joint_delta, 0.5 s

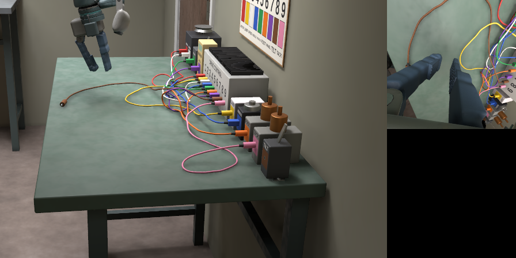R joints -13 20 122 -19 28 148, 512 67 97, 21 -11 -97, 85 -47 24, 22. Torso joints 137. Base. Camera 56 -1445 520, 41 84 -36, 90 -43 4

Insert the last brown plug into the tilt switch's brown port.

B477498501
